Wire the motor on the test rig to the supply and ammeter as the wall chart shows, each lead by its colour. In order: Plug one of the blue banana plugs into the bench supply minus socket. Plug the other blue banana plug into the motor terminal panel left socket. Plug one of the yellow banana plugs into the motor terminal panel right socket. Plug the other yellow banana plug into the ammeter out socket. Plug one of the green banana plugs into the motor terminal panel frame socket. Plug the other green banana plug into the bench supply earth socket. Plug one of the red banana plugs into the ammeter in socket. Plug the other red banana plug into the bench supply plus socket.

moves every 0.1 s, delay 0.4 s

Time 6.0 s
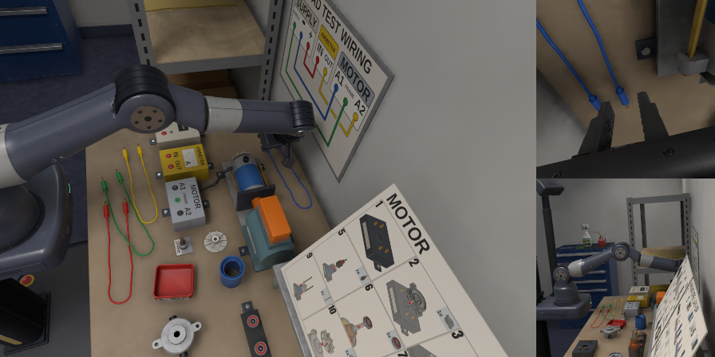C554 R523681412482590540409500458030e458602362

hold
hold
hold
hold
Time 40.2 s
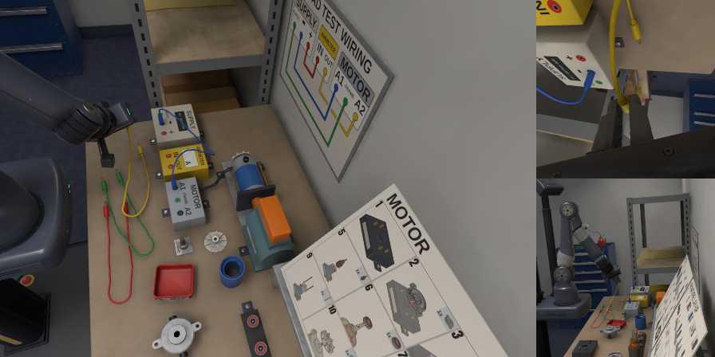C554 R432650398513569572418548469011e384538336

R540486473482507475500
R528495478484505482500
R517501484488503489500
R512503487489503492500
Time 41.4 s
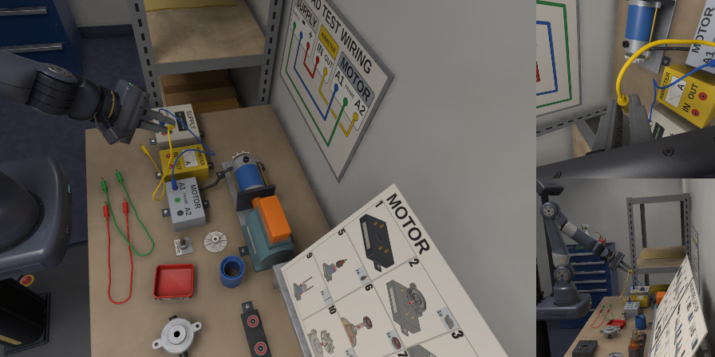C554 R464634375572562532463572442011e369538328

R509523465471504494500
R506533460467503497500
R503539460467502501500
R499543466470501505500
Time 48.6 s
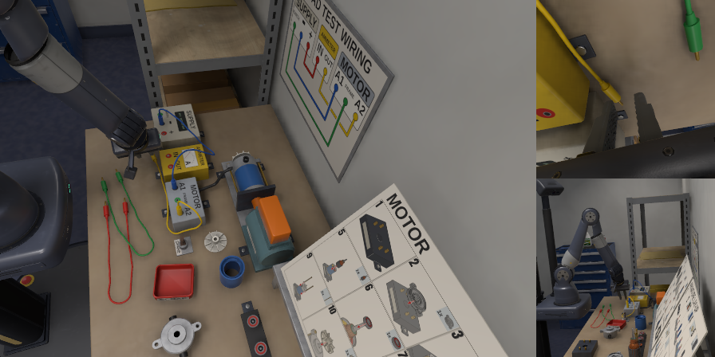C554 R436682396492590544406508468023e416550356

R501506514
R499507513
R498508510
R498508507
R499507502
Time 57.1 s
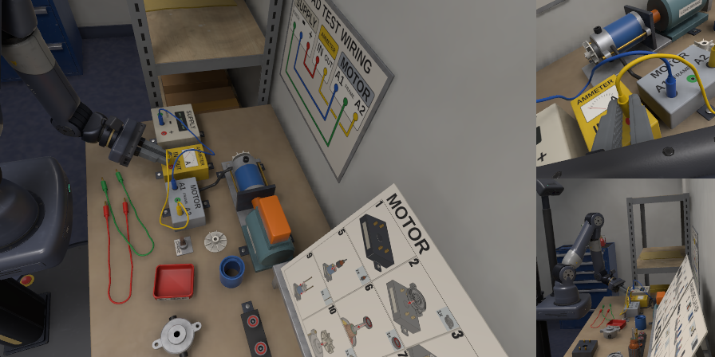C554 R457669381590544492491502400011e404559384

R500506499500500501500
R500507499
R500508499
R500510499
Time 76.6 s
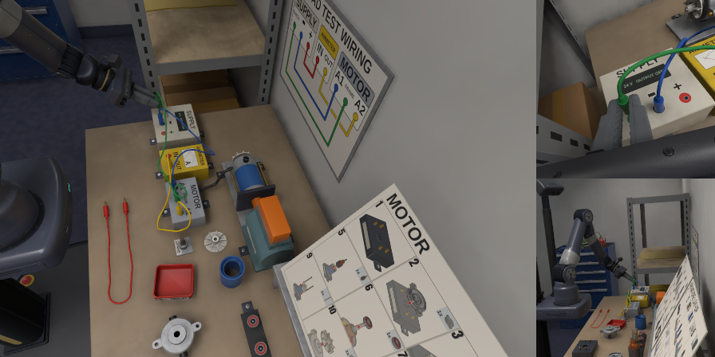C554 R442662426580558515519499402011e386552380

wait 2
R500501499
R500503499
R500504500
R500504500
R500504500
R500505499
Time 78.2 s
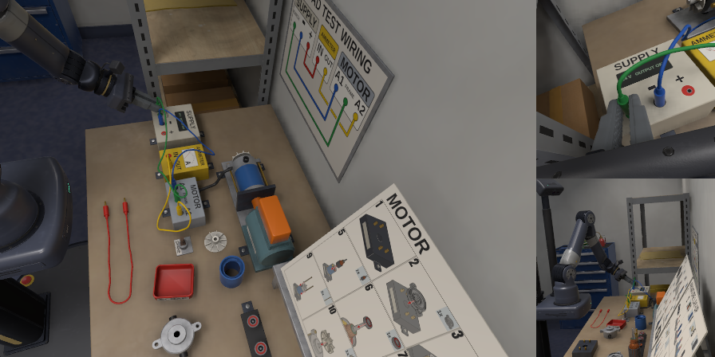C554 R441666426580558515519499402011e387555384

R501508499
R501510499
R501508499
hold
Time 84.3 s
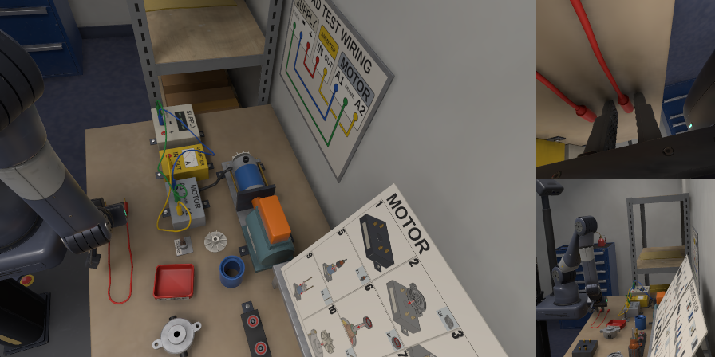C554 R422689351477576560406500465016e433559316

R499498500499500499500
R500493500499499497500
R503484503498497493500
R507475508497493488500
R512469518498487483500
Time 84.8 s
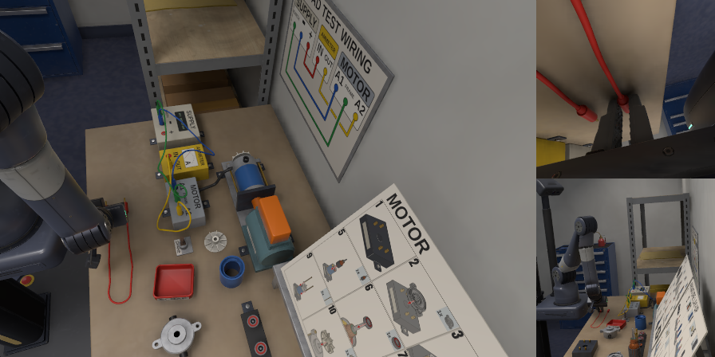C554 R421689351478577560406500465011e433559316

R517466529499481479500
R519467540500477479500
R520470547501475480500
R520478547500478479500
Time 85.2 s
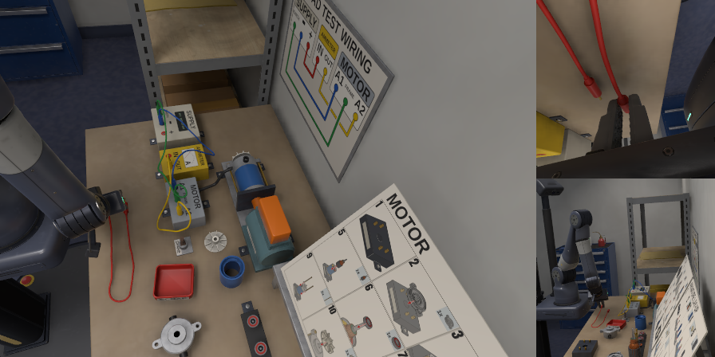C554 R425679355485582555412514454011e417547325

R517487541499483478500
R514493533498487476500
R511497523496490475500
R509499515494493476500
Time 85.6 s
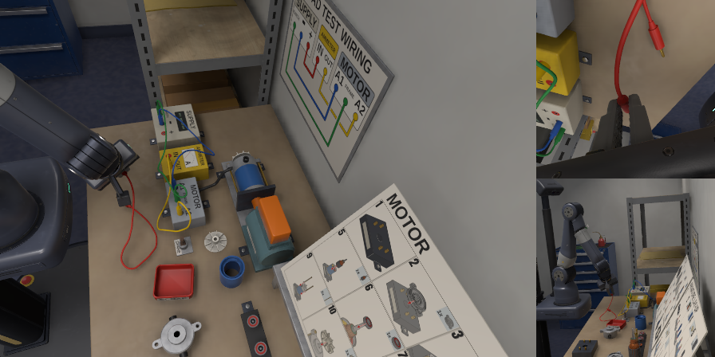C554 R433666374494587549442537428011e398540337

R509500511493494477500
R508500508493494479500
R507500507492494480500
R507501505489495481500
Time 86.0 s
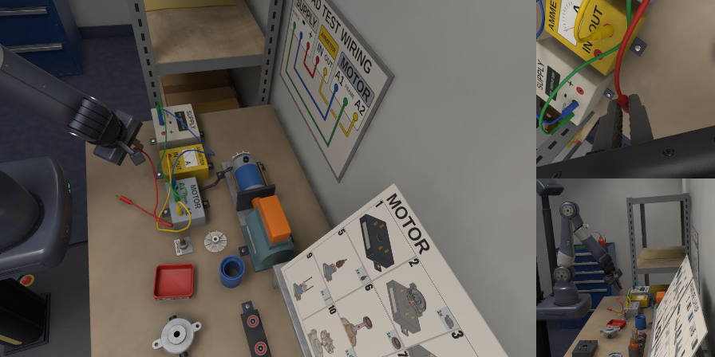C554 R439664386518588543470547417011e391539340

R507501504488495481500
R508500504487496481500
R509501503486496481500
R512501502485497482500
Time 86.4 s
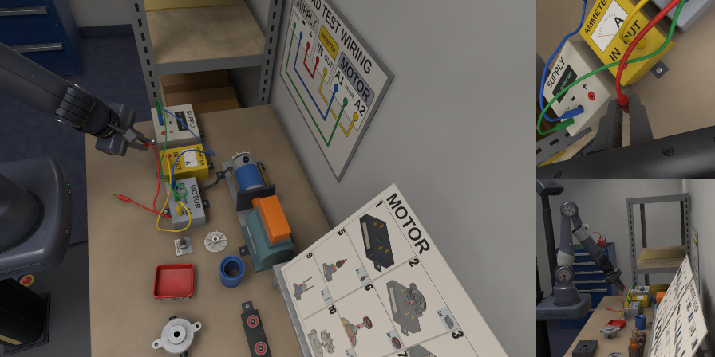C554 R442665389542585533492540409011e390539344

R514500502484498483500
R516500501486501485500
R517500500489502488500
R513500499493502493500
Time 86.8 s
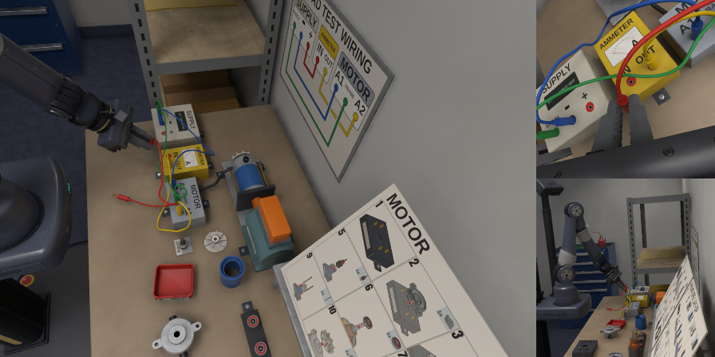C554 R446665390563576518506519402011e392542355

R508500499497502496500
R504500499499501498500
hold
R500499499
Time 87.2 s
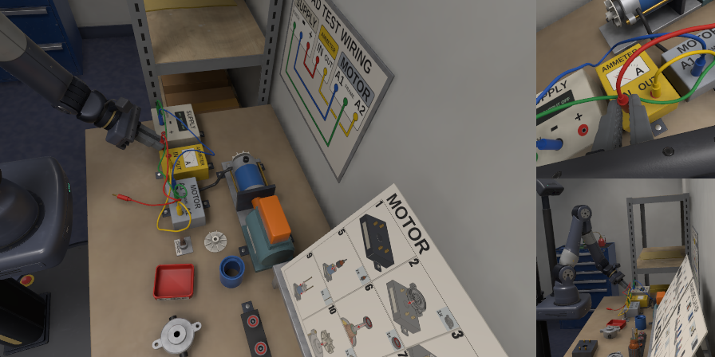C554 R453665391575566504506500400011e396546366

hold
hold
R500502499
R500504499
R500505500
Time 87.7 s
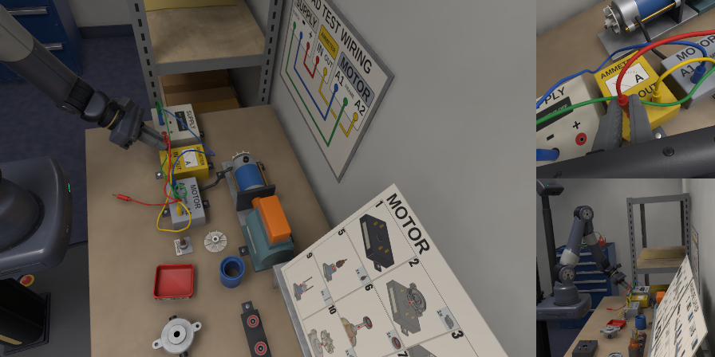C554 R454665391576565503505499400011e396547367

R500504500
R500504499
R500505499
R500505499
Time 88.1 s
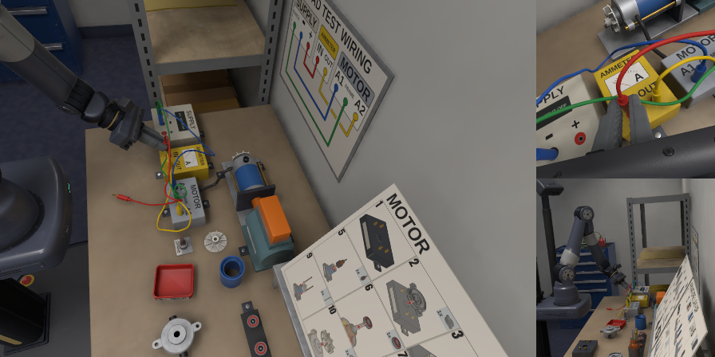C554 R454667391576565503505499400011e397548369

R500504499
R500504499
R500506499
R500507499
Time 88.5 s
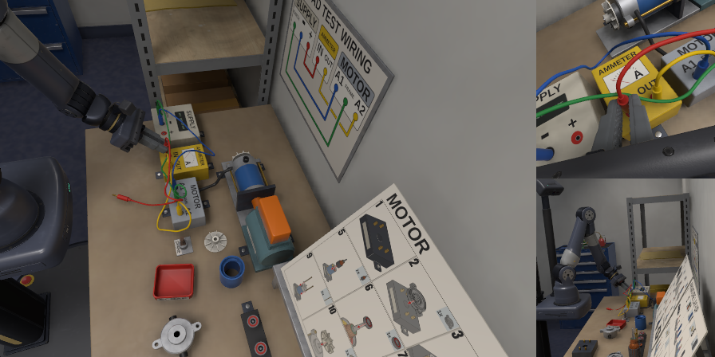C554 R454669391576565503505499400011e398549371

R500506499
R500506499
R500507499
R500508499
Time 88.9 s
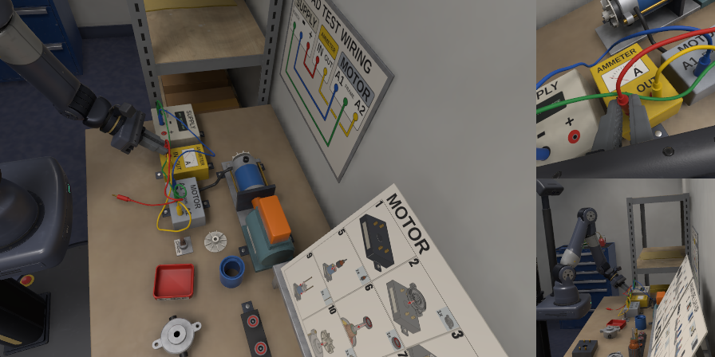C554 R453671391576564503505499400011e400551373

R500510499
hold
hold
hold
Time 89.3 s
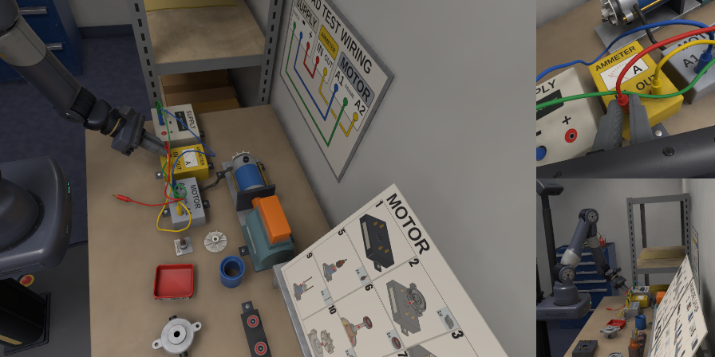C554 R453672391577564503505499400011e400552375

hold
hold
hold
R500502499500500502510
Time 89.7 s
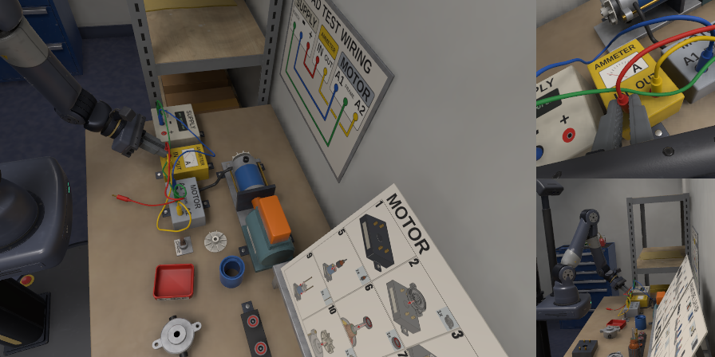C554 R453673391577563503505499400011e401553376

R500499499500500502509
hold
R500498499
R498497499
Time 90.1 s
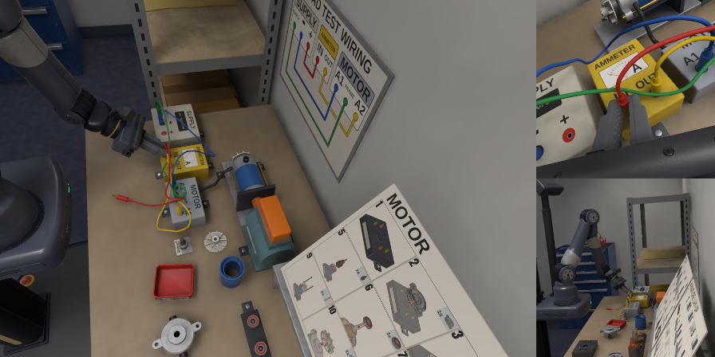C554 R453673391577563503505499400011e400552376

R494493499
R484484498
R476477498
R475481500502497503500
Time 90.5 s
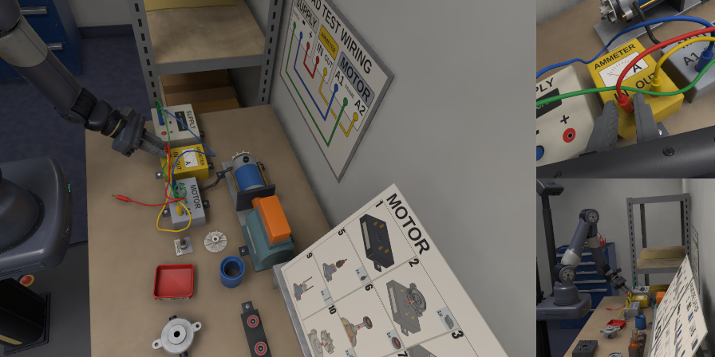C554 R453672391576564503505499400020e400551374

R480492502505495506500
R484505502508495512500
R486515502510495519500
R489518498510497521500
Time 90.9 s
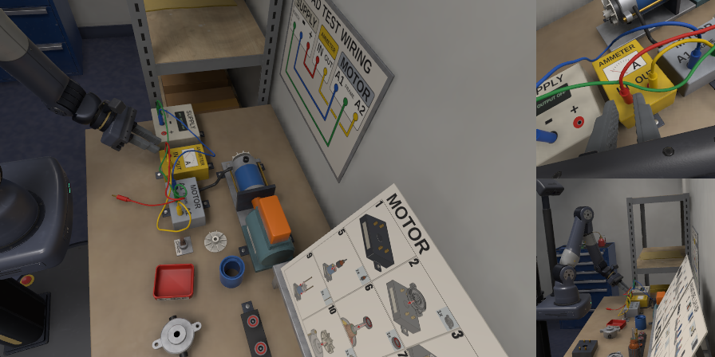C554 R445665391576565504506500400020e390545365

R491516494510499521503
R492513490508501521500
R492511488507502522503
R493510487505503522500
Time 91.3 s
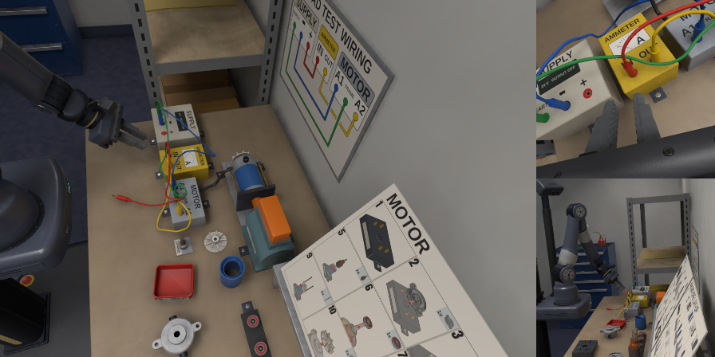C554 R439668392560578519511515402020e391542357

R494509484503503521500
R494508482501503522500
R494508479499504523503
R494508476497504523500
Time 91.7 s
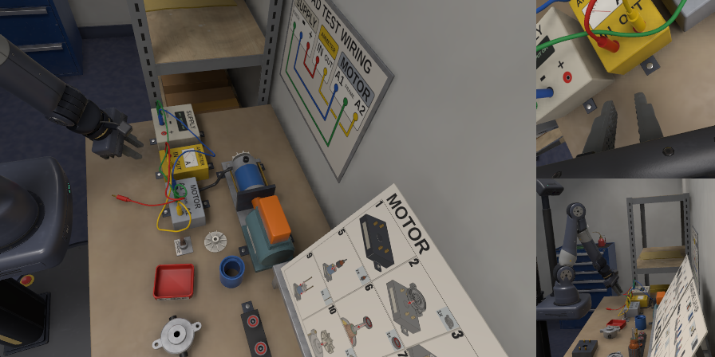C554 R435674388534590528502529404023e396542350

R494507473495503523500
R494507470493503524500
R494507468491503524500
R495509470490502523500
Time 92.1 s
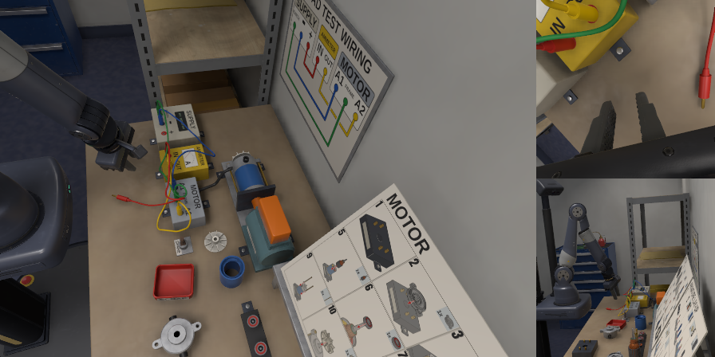C554 R433677380504596529487529405026e404543347

R496510477491500519500
R497509486493498513500
R498506494496498508500
R499503498
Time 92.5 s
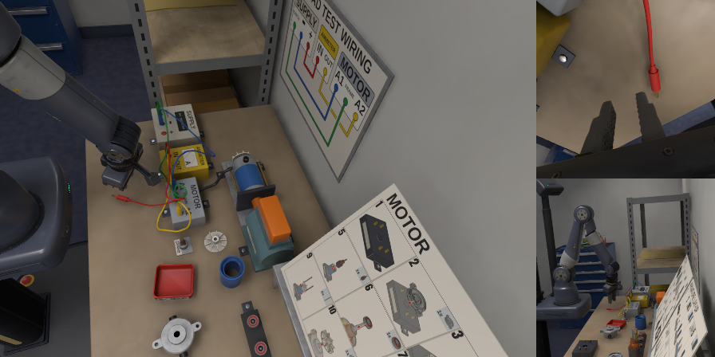C554 R430680367471594520475512404026e418549345

hold
hold
hold
hold
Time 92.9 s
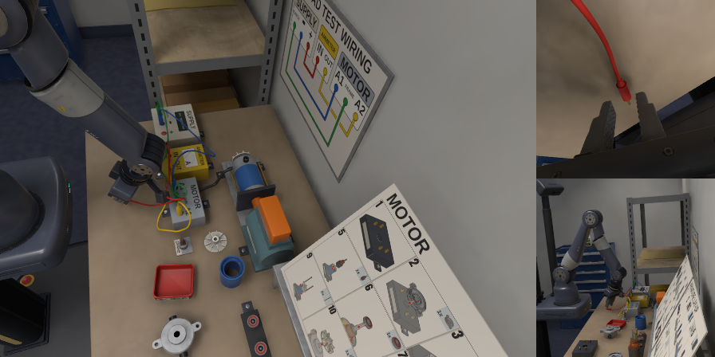C554 R429684362454588512475500403026e426554346

hold
R499500501
hold
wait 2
R500505499
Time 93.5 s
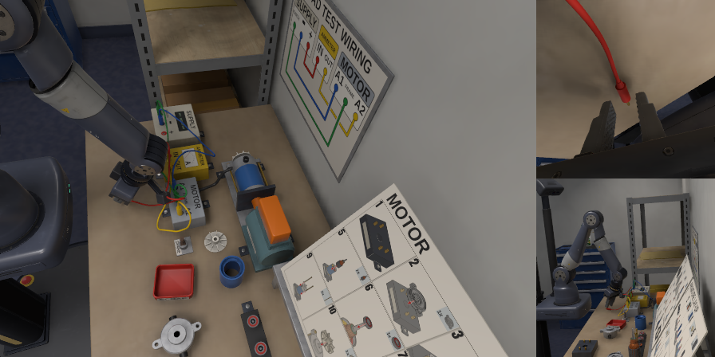C554 R429684362454588512476500403026e426554346

R500509498500501499496
R500509499500502499500
R500507499500502500500
R500506499
R500504499
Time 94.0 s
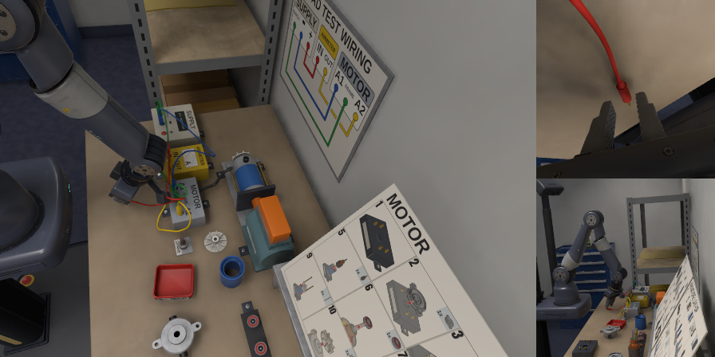C554 R429686362454588512475500403026e428555347

R499503500
R499502500
R499502500
R499502500500500500478
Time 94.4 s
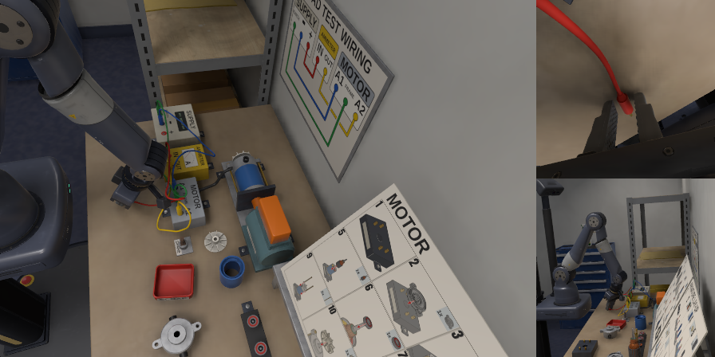C554 R429689361454588513473500404022e430557347

hold
hold
hold
hold
hold
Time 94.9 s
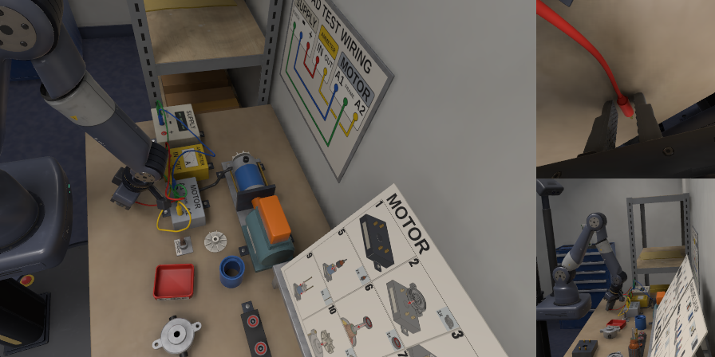C554 R429689362455588513473500404017e430557347

R499499499500500497500
R500495501501501494500
R502488508503500489500
R503483516505497483500
R503482526507494478500
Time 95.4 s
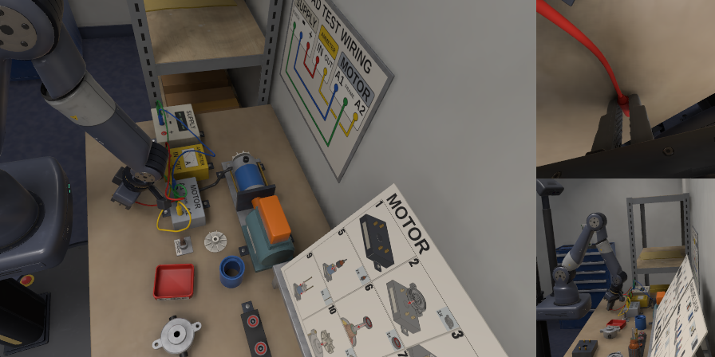C554 R429689362455588513473500404011e430556347

R504483533509493475500
R504485535509492474500
R504486533507492475500
R504487529506493477500
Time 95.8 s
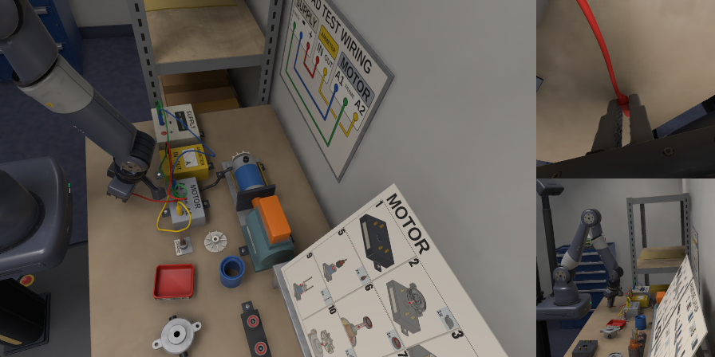C554 R430684367474595517477511403011e415548347

R504488528506493477500
R504488525504493479500
R504488523502494479500
R504487522502495479500
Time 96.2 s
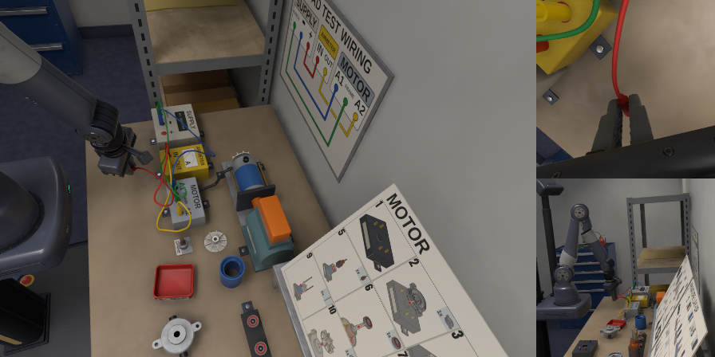C554 R432677382509596526496526404011e399542349

R504486521501495479500
R505486519499496480500
R506487517498497480500
R507486516497498479500
